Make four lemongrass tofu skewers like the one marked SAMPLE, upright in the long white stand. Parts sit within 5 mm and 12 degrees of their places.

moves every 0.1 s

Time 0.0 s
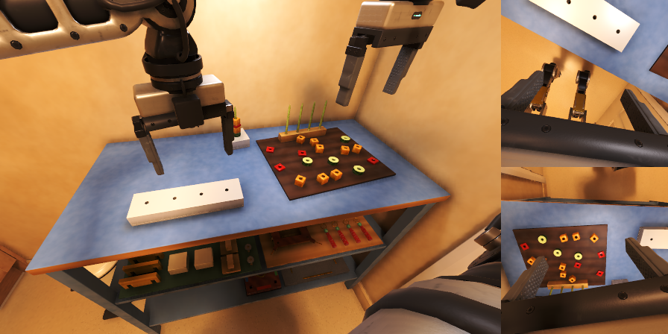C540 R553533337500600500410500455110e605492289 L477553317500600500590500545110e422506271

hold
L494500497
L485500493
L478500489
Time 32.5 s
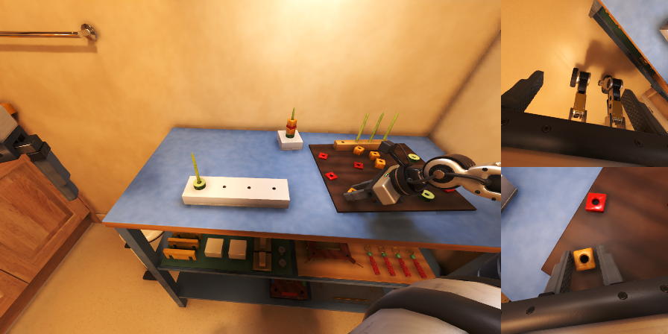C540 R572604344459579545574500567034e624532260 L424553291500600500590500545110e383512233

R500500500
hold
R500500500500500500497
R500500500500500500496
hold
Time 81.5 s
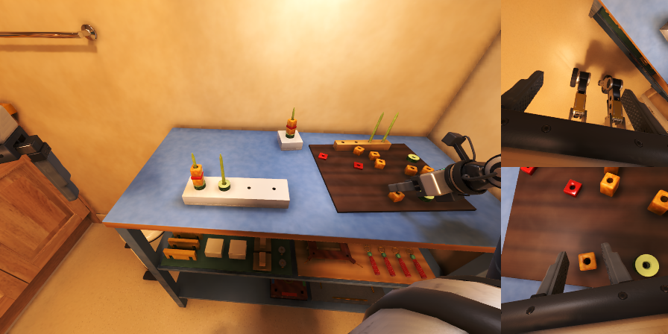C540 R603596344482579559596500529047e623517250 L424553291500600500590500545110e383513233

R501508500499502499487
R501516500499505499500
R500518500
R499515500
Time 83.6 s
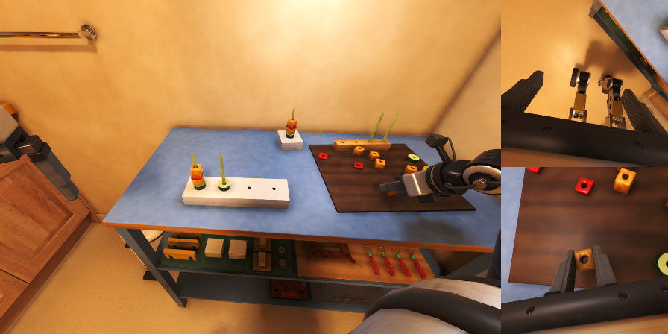C540 R593596344485579559597500525024e623517253 L424553291500600500590500545110e383513233

R453478507500503501500
R452480508500504501500
R451482509500504500500
R451483509500505500500
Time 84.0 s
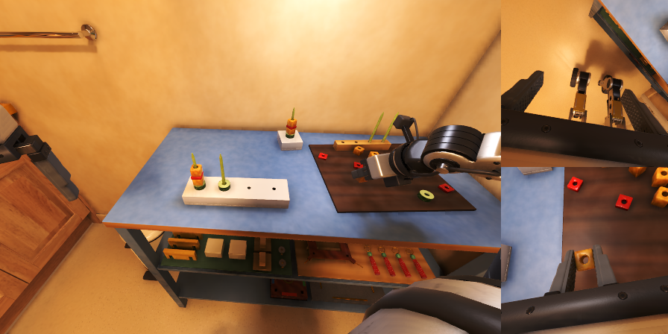C540 R571587348488579560598500520024e624524263 L424553291500600500590500545110e383513233

R451484508500505500500
R450485506500505500500
R450486504500505501500
R450485503500505501500
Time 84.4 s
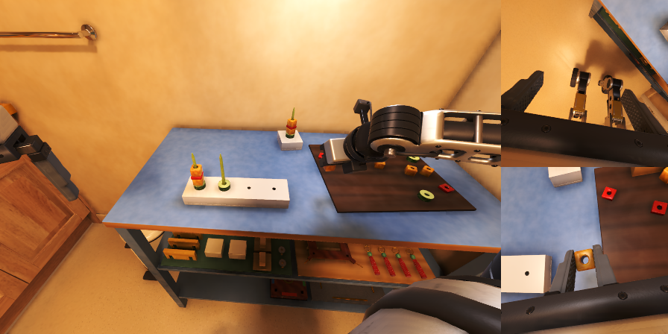C540 R549580350493579561599500512024e618530286 L424553291500600500590500545110e383513233

R450486501500505500500
R449487499500505500500
R449487497500504500500e452505553
R449488496500504500500e445499548
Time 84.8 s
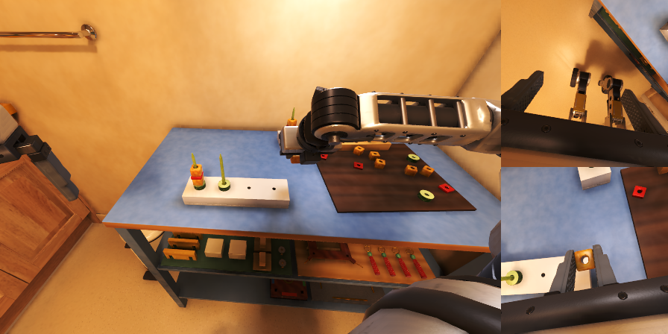C540 R526574350497579561600500505024e600534311 L424553291500600500590500545110e383513233

R449488496500504500500e442499541
R449488496500504500500
R448490496500504500500
R448491497500503500500e441485520 Le500500500
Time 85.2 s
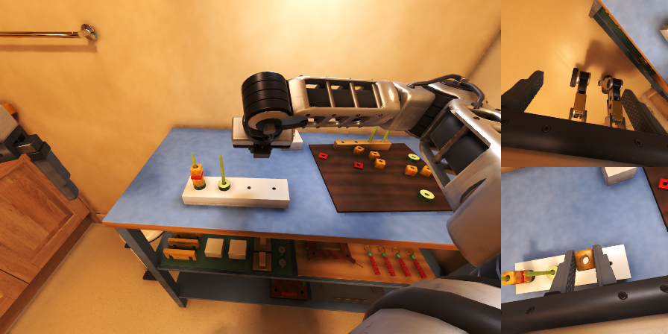C540 R504569348501579561600500498024e574533327 L424553291500600500590500545110e383512233

R449491498500502500500e445472512
R456493500e454477506
R467496500e468484502
R480499500e481488500
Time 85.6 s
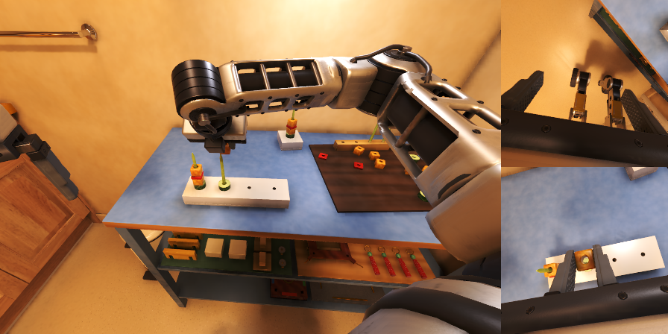C540 R485566348503579561600499495024e553524330 L424553291500600500590500545110e383512233

hold
R499500500
hold
hold
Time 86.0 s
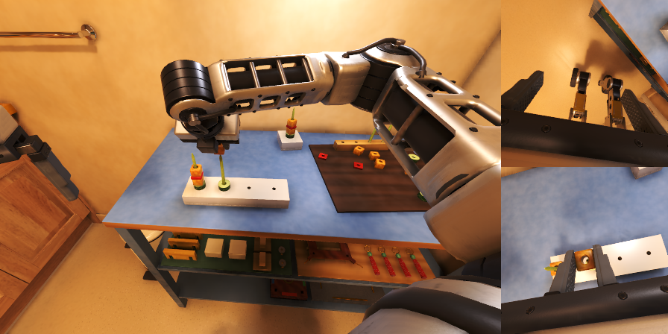C540 R483566348503579561600500496025e551522330 L424553291500600500590500545110e383513233

R500508501
R500518502
R501530502
R501539500
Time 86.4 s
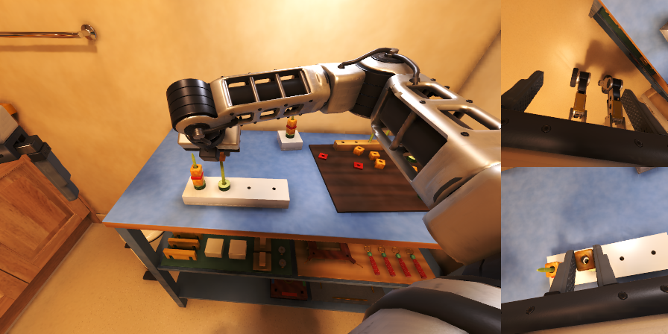C540 R483573348503579561600500496024e552526331 L424553291500600500590500545110e383513233

R500543499
R499541500
R500532500
R500522500
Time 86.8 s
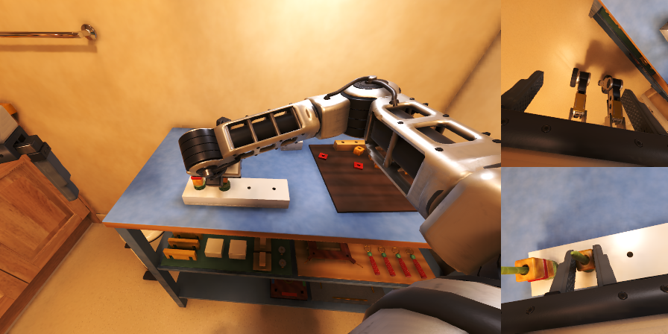C540 R483591348503579561600500496024e551535331 L424553291500600500590500545110e383513233

R500510500
R500503499
hold
R500500500
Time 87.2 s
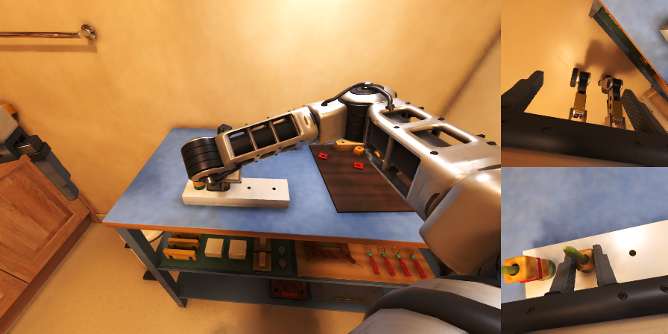C540 R483593348503579561600500496024e551537331 L424553291500600500590500545110e383513233

R500500500500500500516
hold
hold
hold
hold
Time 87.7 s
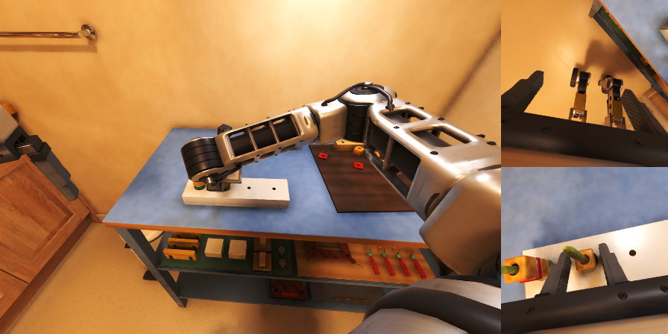C540 R483593348503579561600500496040e551537331 L424553291500600500590500545110e383513233

R500492494e497494500
R500483486e498488501
R503472480
R508463477
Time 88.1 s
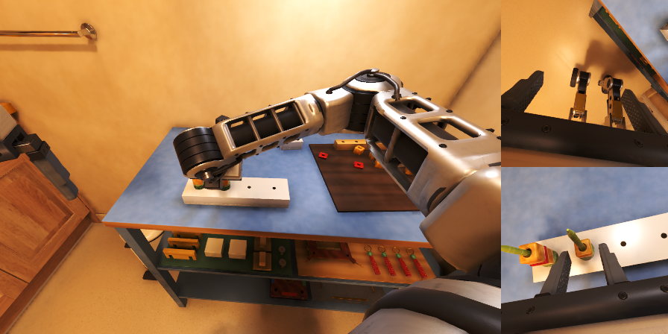C540 R484583341502579561600500496040e550532331 L424553291500600500590500545110e383512233

R520462485
R534467498
R543476511
R545484519500502500500
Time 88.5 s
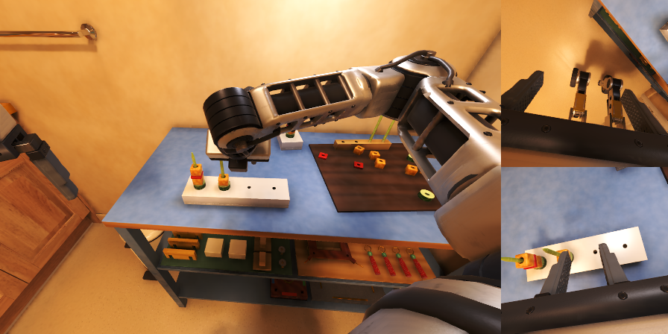C540 R499570342502579561600500496040e564526329 L424553291500600500590500545110e383512233

R545490525500504500500
R546495527500505499500e547497482
R545498529500506500500
R544501530500507500500
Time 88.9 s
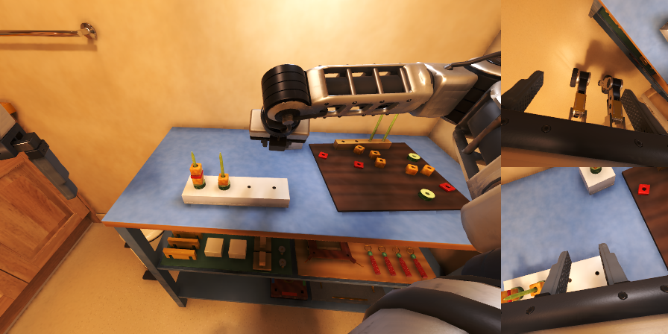C540 R519568354507579561599501487040e585525322 L424552291500600500590500545110e383512233

R544504531500508500500
R544506531500508500500
R543508531500508499500
R542511531500509499500e518503486
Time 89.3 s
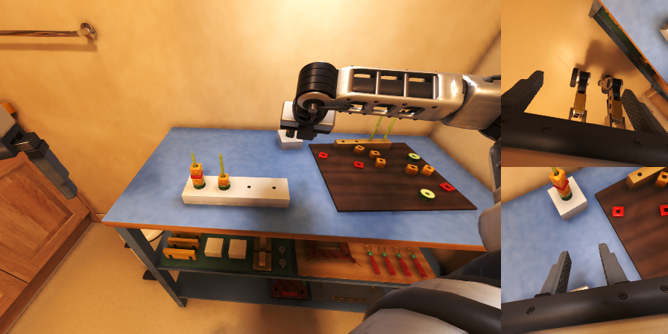C540 R538571368515579559597500475040e598528314 L424552291500600500590500545110e383512233

R541513531501509500500e512502489
R540516531501508500500e510504491
R538520531500507500500e507505494
R536524530500507500500
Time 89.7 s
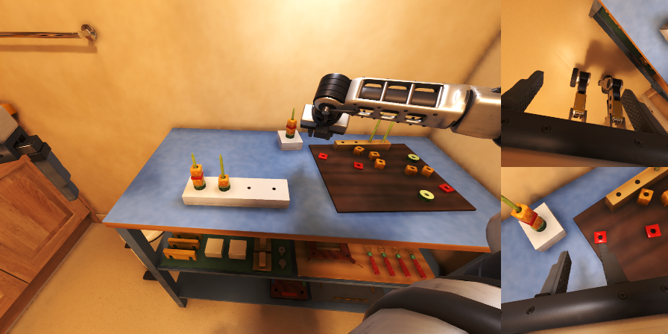C540 R556580382522579557593500463040e602531309 L424553291500600500590500545110e383513233

R532529526500506500500
R527533522501505500500
R517531514
R508526507
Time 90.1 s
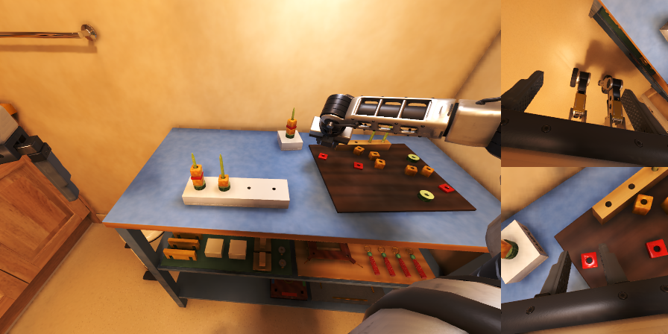C540 R566594391526579556591500458040e602534310 L424553291500600500590500545110e383513233

R502515502500500500500
R499505500
hold
hold
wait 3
